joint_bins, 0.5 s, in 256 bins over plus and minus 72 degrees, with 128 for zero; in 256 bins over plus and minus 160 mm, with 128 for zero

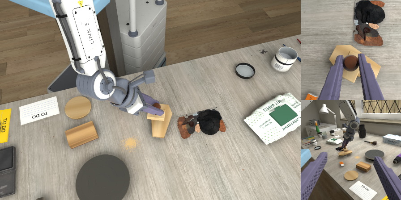R joints 10 32 121 73 92 37, 613 -6 324, -12 99 -10, 97 10 -21, 80. L joints 47 47 104 -55 47 -42, 465 595 99, -46 38 -80, 64 77 -1, 24. Torso joints 684. Camera 788 749 690, -48 -26 -84, -47 88 -1

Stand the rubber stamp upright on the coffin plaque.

128 128 128 128 128 128 255 129 134 120 128 128 126 0 128
